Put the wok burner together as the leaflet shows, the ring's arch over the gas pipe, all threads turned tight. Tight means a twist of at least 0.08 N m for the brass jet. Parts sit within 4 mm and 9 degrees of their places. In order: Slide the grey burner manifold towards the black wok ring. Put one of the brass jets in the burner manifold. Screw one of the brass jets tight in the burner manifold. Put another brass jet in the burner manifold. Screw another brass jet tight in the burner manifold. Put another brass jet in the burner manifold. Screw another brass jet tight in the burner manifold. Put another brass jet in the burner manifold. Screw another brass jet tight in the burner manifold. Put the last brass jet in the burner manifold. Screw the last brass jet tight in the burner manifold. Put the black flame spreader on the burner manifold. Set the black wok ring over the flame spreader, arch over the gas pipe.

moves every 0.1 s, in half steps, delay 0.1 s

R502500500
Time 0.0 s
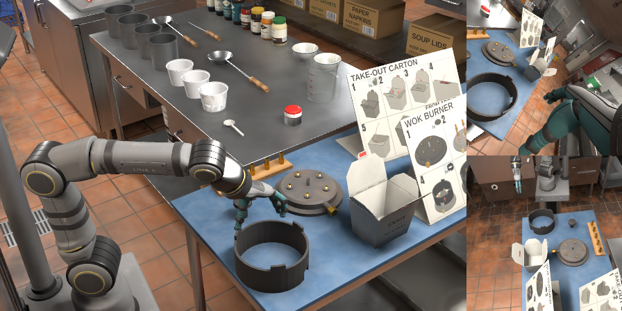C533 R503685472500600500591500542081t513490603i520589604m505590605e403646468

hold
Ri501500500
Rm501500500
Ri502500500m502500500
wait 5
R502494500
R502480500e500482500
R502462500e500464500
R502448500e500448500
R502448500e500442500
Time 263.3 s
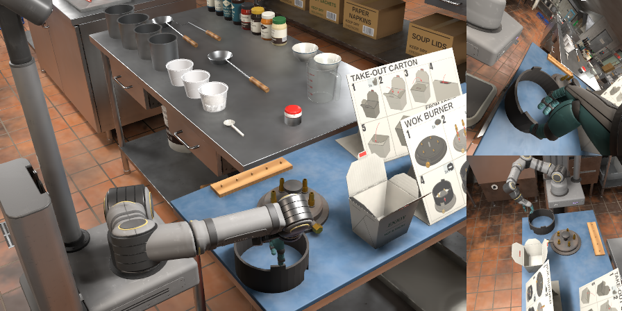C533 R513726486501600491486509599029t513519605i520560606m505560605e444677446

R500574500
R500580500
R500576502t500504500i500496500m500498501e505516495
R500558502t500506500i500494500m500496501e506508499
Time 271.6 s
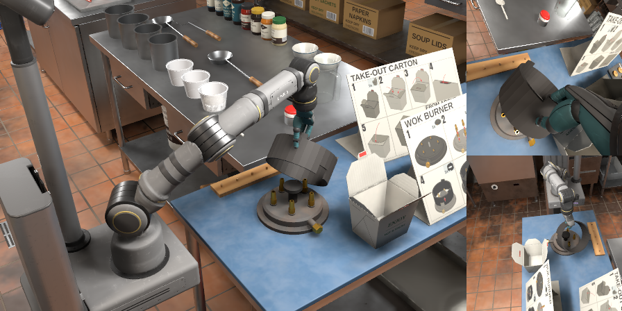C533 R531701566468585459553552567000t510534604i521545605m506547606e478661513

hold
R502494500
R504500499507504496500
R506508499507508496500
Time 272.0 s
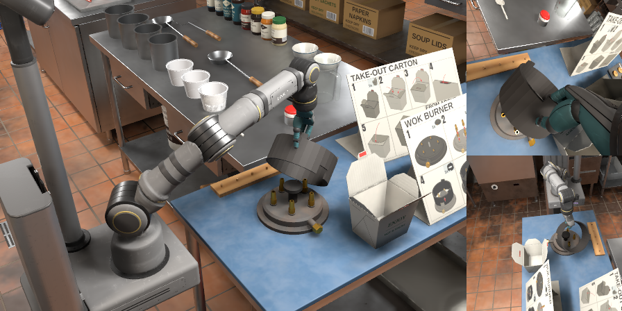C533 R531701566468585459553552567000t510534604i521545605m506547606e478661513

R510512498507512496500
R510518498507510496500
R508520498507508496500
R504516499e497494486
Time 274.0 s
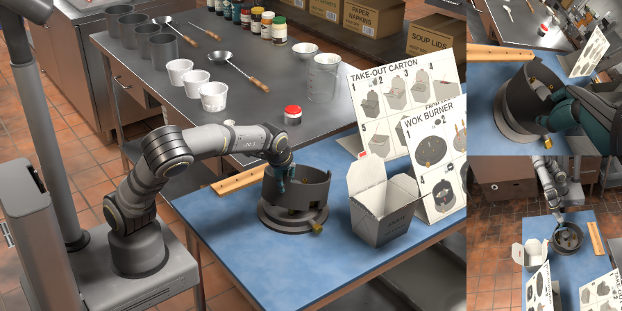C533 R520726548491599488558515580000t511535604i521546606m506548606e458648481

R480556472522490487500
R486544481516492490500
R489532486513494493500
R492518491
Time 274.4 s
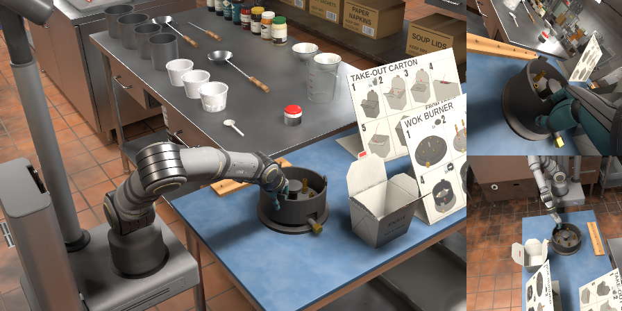C533 R517735544498600498555502584000t511534604i520547606m506547606e456652472

R494510493505498497500
Rt504529483m498485491
R497500497
hold
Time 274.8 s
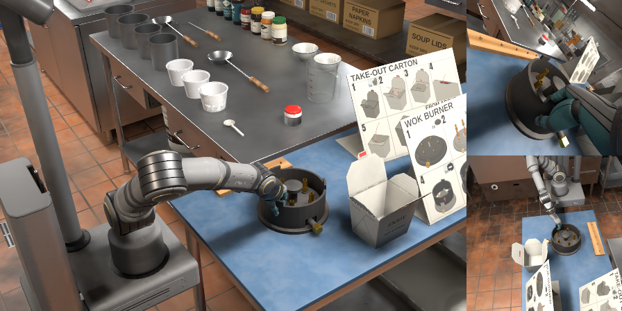C533 R516739543501600504553496585000t511534604i520547606m506547606e456654469

hold
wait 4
R498500498498496500500t501516493i498490496m499492496
Rt500499500i500499500m500499500
Ri500501500m500501500
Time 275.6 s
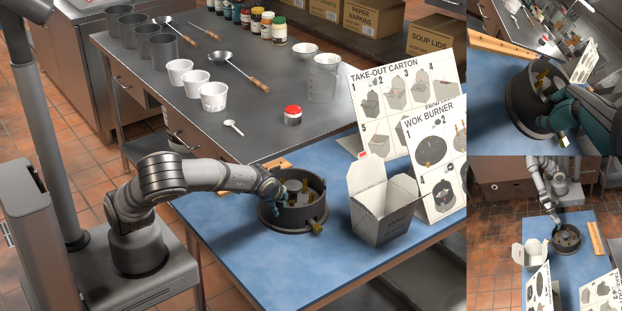C533 R516740543502600504553496585001t511534604i520547606m505547606e456655469

R500498498498500502500t500499500i500502500m500502500
R500492498498502502500t500498500i499502499m500502499
R500478498t500497500i499502499m500502499
R500452500t501491500i500507499m500507499
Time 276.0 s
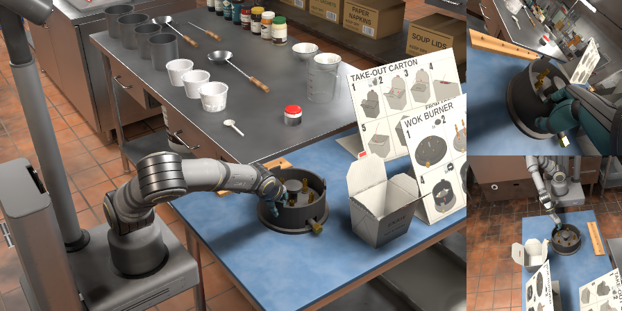C533 R516739543501600503553497585006t511532604i520551606m505551606e456655469

R498424500t502488500i500512498m500512499
R491392504495500503500i500509499m500509499
R477370507488500509500t501497500i500501500m501500500
R452362514475500516500t501495500i500502500m500501500
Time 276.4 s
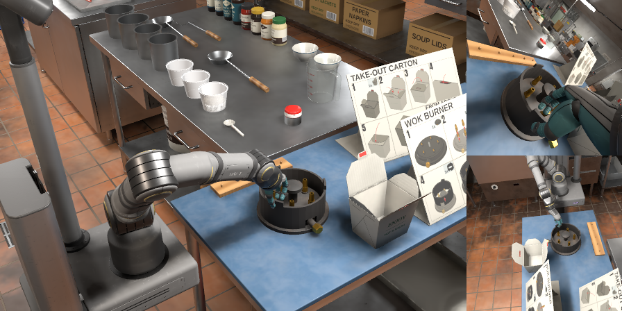C533 R515728543501600502553498585027t512521604i520560605m505561605e452653468

R431370521466500522500t500491500i500507500m500507500
R425392524464500522500t500485500i500513500m500514500
R433416522468500521500t500482500i500517500m500517500
R452442516477500515500t500481500i500516500m500518500
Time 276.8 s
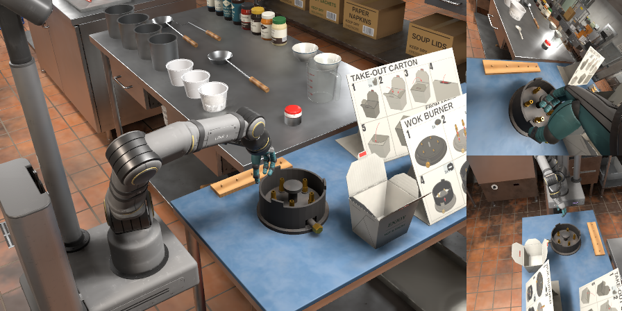C533 R506708545492599486553516584044t512511604i520568605m505568605e443646474

R470462511484498512500t500481499i500515500m500518500
R483480506i500510500m500513500
R492490502i500506500
R498496500498500502500i500504499m500503500
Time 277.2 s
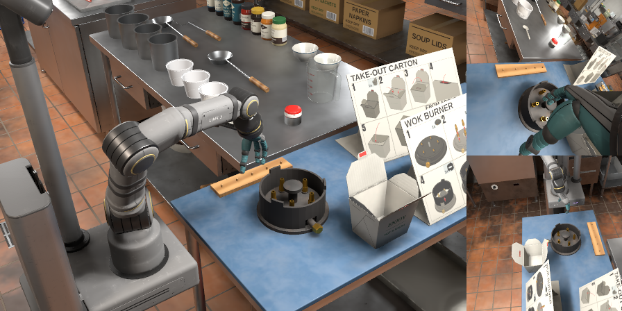C533 R500702547486596477551526582081t512491604i520586605m505588605e441643478

hold
hold
hold
hold
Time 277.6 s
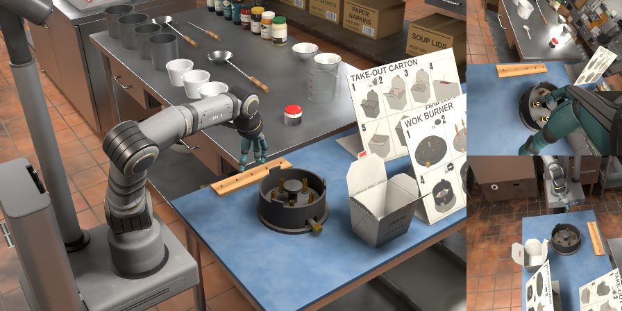C533 R500702547486596477551527582081t512490603i520588605m505590605e441643479

hold
hold
hold
hold
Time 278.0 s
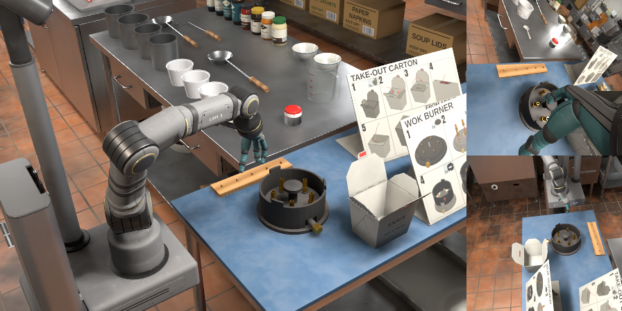C533 R500702547486596477551527582081t512490603i520588605m505590605e441643479

done
